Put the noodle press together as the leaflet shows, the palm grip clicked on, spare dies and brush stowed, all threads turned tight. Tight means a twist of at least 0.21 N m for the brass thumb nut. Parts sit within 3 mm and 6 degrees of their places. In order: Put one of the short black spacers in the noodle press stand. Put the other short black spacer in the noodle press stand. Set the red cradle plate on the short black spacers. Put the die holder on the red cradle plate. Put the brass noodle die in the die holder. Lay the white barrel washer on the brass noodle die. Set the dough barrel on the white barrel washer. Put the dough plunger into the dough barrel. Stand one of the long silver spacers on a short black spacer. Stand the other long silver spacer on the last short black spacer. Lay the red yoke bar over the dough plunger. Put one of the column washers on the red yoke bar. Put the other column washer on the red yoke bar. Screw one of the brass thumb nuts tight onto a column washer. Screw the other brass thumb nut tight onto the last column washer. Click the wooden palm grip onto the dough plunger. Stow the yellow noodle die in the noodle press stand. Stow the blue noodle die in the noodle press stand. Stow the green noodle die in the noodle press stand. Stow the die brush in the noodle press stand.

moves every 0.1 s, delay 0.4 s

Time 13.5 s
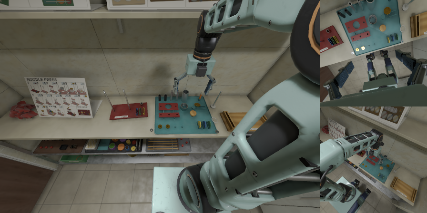C549 R539587350500600501600500497138e534497265

hold
R500503500
R500509500e500509500
R500517500e500518500
R500523500e500522500
R500526500e500521501
R500523500e500520500
R500520500e500520500
R500517500e500520499
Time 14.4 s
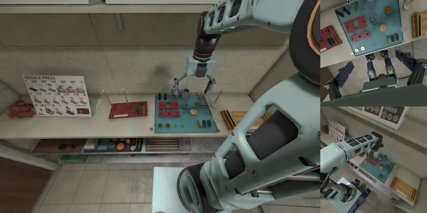C549 R539588350500600501600500497138e534497265

R500512500e500519498
hold
hold
hold
hold
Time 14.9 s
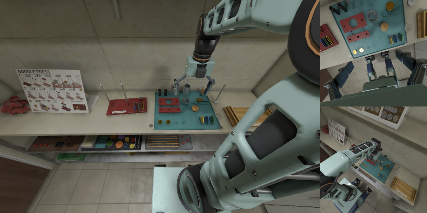C549 R539587350500600501600500497138e534497265

hold
B500501500
B501504500
B502511500
B503518500
B504523500
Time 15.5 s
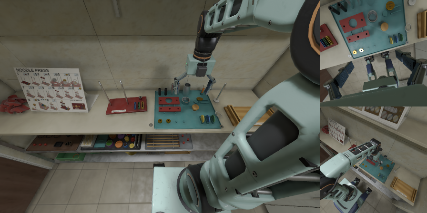C549 R539587350500600501600500497138e534497265

B505528500
B505531500
B505533500
B505534500
B506533500
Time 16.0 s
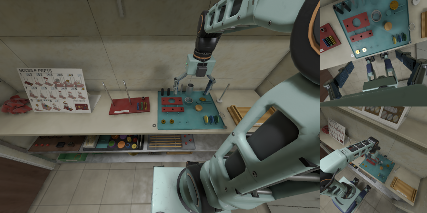C549 R539587350500600501600500497138e532497265

B505530500
B505526500
B504522500
B503516500
B501510500
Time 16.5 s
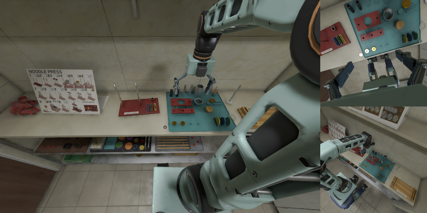C549 R539587350500600501600500497138e533497265

hold
hold
hold
hold
hold
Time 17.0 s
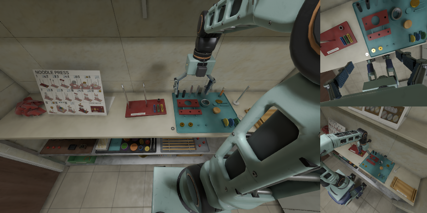C549 R539587350500600501600500497138e534497265

hold
R500502503500502499500
R500505508501505498500
R500509516503509496500
R500512523505514494500
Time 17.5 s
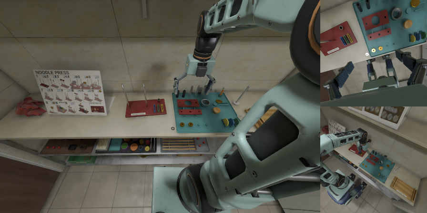C549 R539587350500600501600500497138e534497265

R498515529507517493500
R495518533509518494500
R493519535510519495500
R490519535511518496500
R488518534512517497500
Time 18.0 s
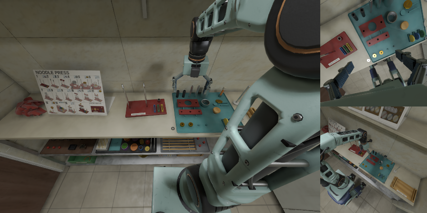C549 R539591358507600505598494479138e533497270

R487516529511515499500
R487513524510512501500e495505514
R490510517507508501500e499503509
R495505509504504500500
R497502504
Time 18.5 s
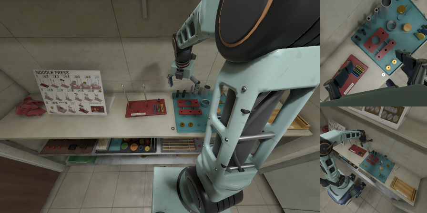C549 R534602377519596518584494446138e528500282

hold
R500500500501500501500
hold
R500500500500500500460
R499504506501503499460
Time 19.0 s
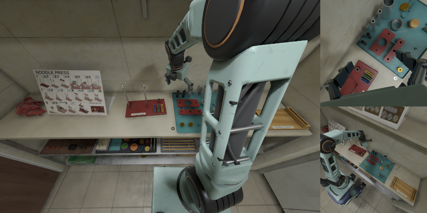C549 R531605384521595524578499437138e526502288

R497508513503507497460
R494512520504511496460
R492514525506515495460
R493516528506516494460
R493517528506515494460
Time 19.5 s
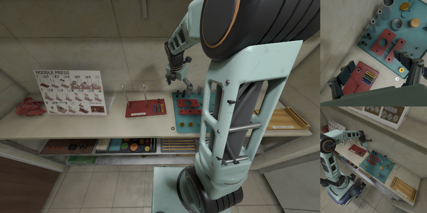C549 R530607386524594525574499433117e524503290

R497520526505514494462
R502524523504511495500
R506524516503506497500
R509520508
R506511503
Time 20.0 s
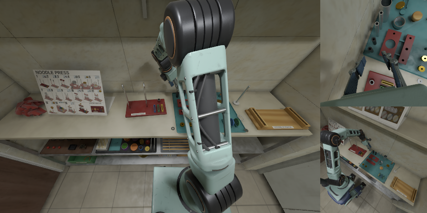C549 R527615399539589525554500416052e514512303

hold
R500500500
R500500500500500500500
R500500500
R501501500
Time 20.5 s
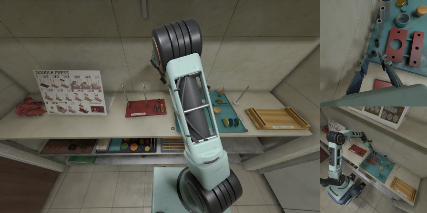C549 R530625405544587524547500412036e508521313

R505508502
R509516503499500500500
R510520504
R509519505
R508516505
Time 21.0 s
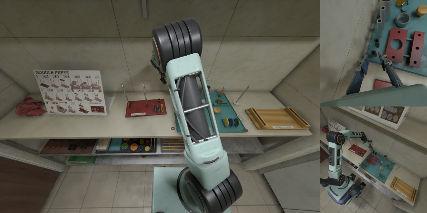C549 R531626406544587524547501412036e508521314

R507512504
R504507502
hold
hold
R500499500500500500477
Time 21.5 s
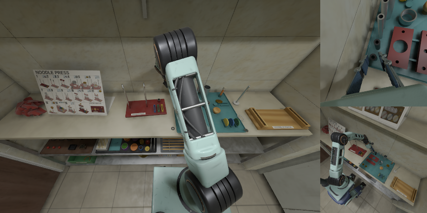C549 R536636408544587523547499412036e509526319

hold
R499500500
hold
hold
hold
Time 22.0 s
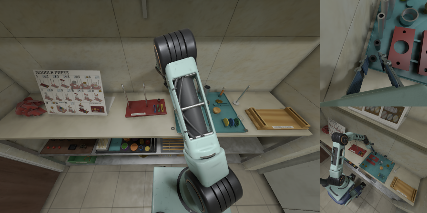C549 R536636408544587523547500412025e509526320

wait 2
R499491500
R496481502
R485475507500497500500
R472475512500494501500
R464474507500494500500
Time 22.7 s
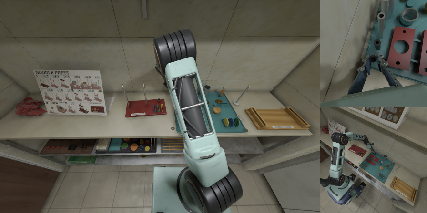C549 R536636408544587523547500412020e509526320

R458473499500494500500
R455472493500492500500
R455471490500489500500
R456472487500488500500
R457472486500489500500
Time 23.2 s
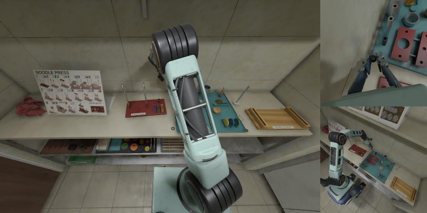C549 R523622411542587526554500416020e508523316

R458473485500490500500
R458473484500491500500
R457473483500490500500
R457473483500490500500
R458472481500490500500
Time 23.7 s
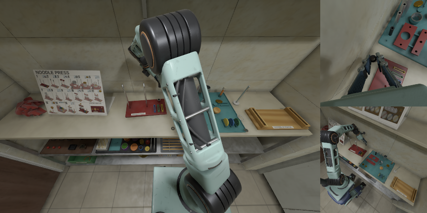C549 R495605404535587536571500430020e503515303

R459473480499491500500
R459474478500492500500
R459474477500492500500
R461475475500491500500
R462475473500491500500
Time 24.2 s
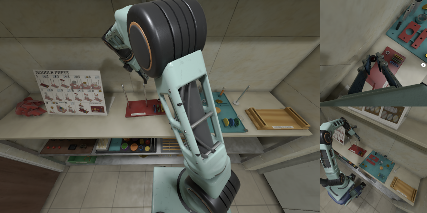C549 R472590394528587541583500444020e501511295

R466479474500491500500
R471485478500492500500
R482498487
R491509494
R497510499
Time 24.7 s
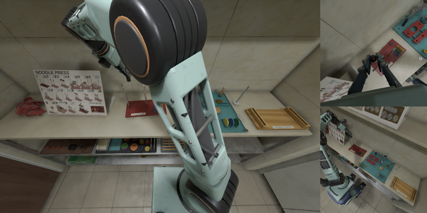C549 R451576380521586546591500459020e499509288

hold
hold
hold
R500501500
R501502500
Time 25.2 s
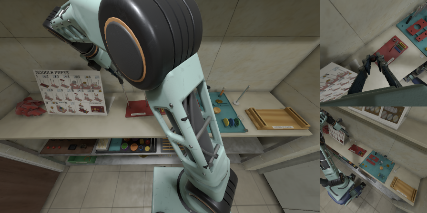C549 R445577377519586547593500462020e498509286

R501504500
R501505500
R500505500
R500505500
R500507500
R500500500
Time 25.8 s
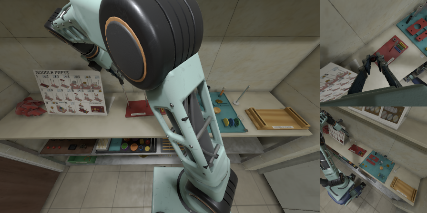C549 R445578377519587547593500462020e498509286

hold
hold
hold
hold
hold
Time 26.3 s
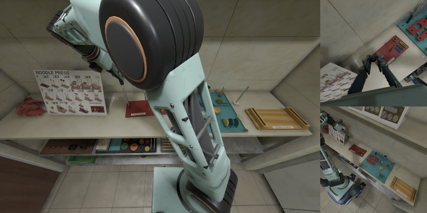C549 R445579377519586547593501462020e498509286

R500501500
R501503500
R501505500
R501507501500500499500
R500510501
R500500500500500500500
R500500499499500500500
hold
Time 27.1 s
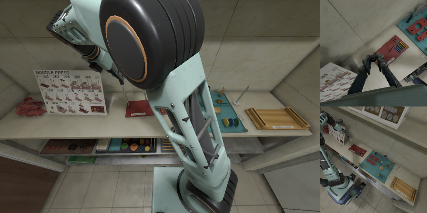C549 R446579377518586547593501462019e498509286

hold
hold
hold
hold
R500501500500499499500
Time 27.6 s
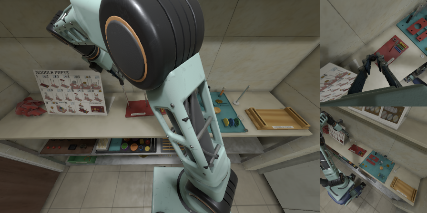C549 R446579377519586547593501462020e498509286

R500503500
R500504500500500500500
R500504500
R500504500
R500504500
R500504500
R500504500
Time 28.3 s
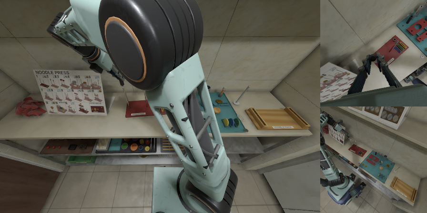C549 R446580377519586547593500463020e498509286

R500504500
R500504500
R500504500
R500503500
R500503501
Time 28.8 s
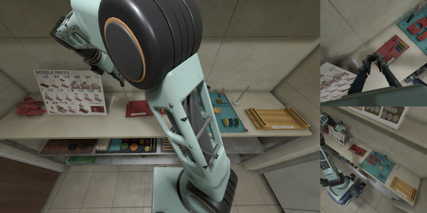C549 R446582377519586547593500463020e497509286

R500504501
R501505501
R501504500
R501503501
R500503501
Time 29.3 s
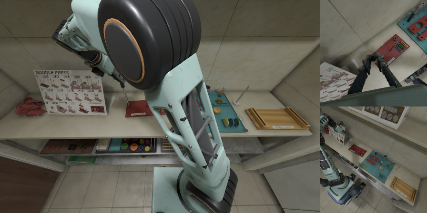C549 R446584377519586547593500463020e497509287

R500504501
R501504501
R501504501
R501504501
R500504501
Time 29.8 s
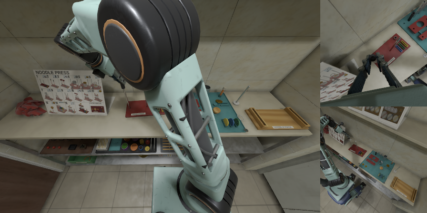C549 R446586377519586547593500463019e497510287

R500503501
R501503501
R501504501
R501504502
R501503502
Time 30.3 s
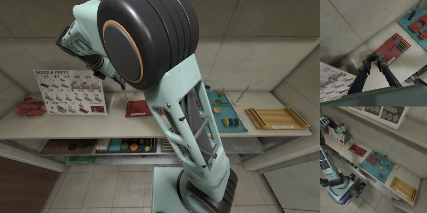C549 R446588377519586547593500463019e497510287

R501502502
R501503502
hold
R501503502
hold
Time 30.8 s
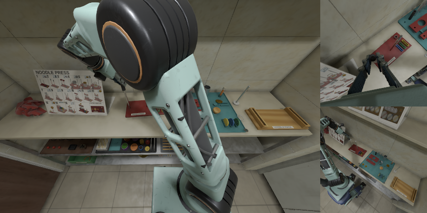C549 R446589377519586547593500463019e497510287

R501503502
R501503502
R501503502
R501503502
R501504502
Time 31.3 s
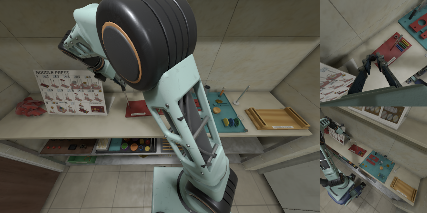C549 R446590377519586547593500463019e496510287

hold
R501503502
hold
R501503502
R501504502
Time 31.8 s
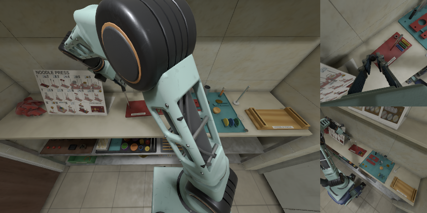C549 R445591377519586547593500463020e496510287

hold
R501503502
hold
R501503502
R501504502
hold
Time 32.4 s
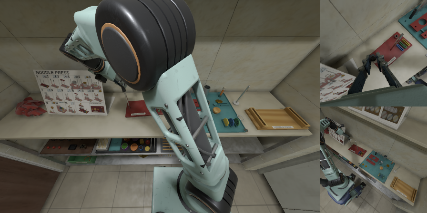C549 R445592376519586547593500463019e496510287

hold
R501503502
hold
R501503502
R501503502
hold
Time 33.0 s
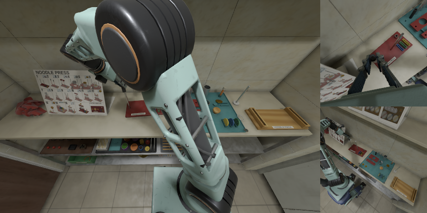C549 R445593376519586547593500463020e496510287

R501503502
R501503502
hold
R501503502
R501503502
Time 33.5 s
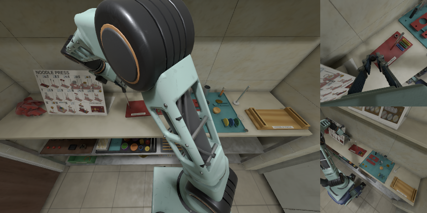C549 R445593376519586547593500463019e496510287

R501503502
R501503502
hold
R501503502
R501503502
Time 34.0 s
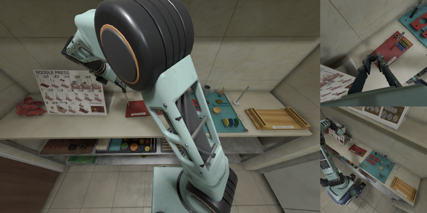C549 R445594376519586547593500463019e496510288

R501503502
R501503502
hold
R501503502
R501503502
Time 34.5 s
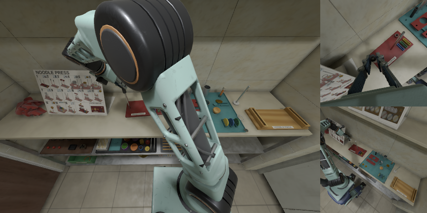C549 R445595376519586547593500463019e495511288

R501503502
R501503502
R501503502
R501503502
R501503502
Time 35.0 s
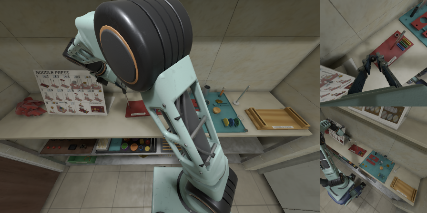C549 R445595376519586547593500463019e495511288

hold
R501503503
hold
R501503502
R501503502
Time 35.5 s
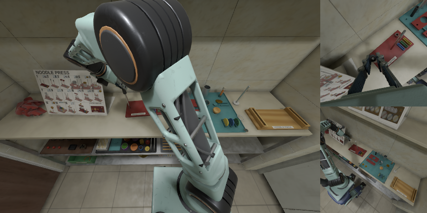C549 R445596376519586547593500463020e495511288

hold
R501502503
R501503503
R501503503
hold
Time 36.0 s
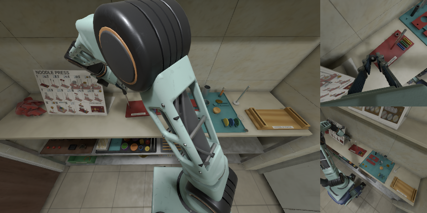C549 R445597376519586547593500463019e495511288

R501503503
hold
R501503503
R501502502
hold
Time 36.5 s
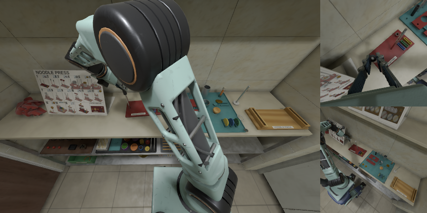C549 R445598376519586547593500463020e495511288

hold
hold
hold
hold
hold
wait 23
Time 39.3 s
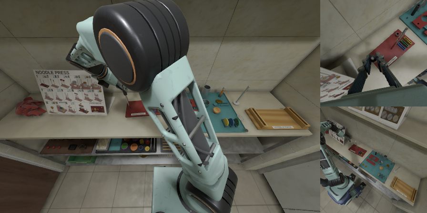C549 R445599376519586547593500463020e495511288

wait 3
R500499501
R501498501
R501495502
R501494502
R501494502
R501494502
R501494502
R501494502
R502493502
R502494502
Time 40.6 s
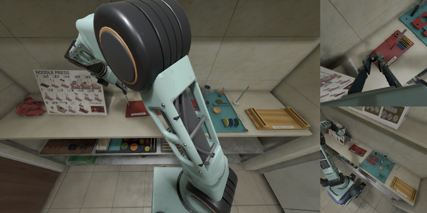C549 R446596376519586547593500463020e495511288

R501494503
R501493503
R502493503
R502494503
R502494503
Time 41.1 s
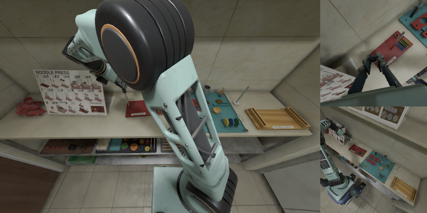C549 R446594376519587547593500463020e496510288

R502493503
R502493503
R502493503
R502493503
R502493503
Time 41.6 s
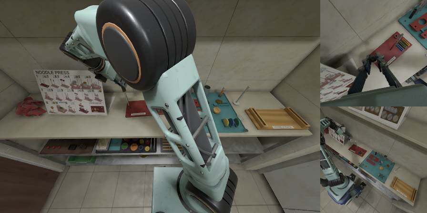C549 R446591376519587546593500463020e496510287

R502494503
R502494503
R502494503
hold
hold
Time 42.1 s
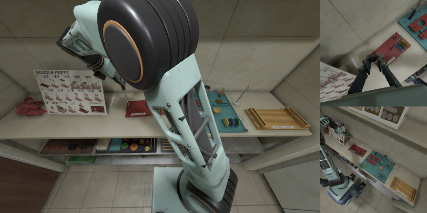C549 R446588376518587546593500463020e497510287

R501510502
R501522502
R502534502
R502539503
R502541503
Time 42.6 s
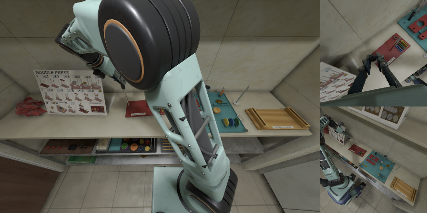C549 R446587377518587547593500463020e497510287

R502541503
R502541503
R503541503
R503540503
R503538503
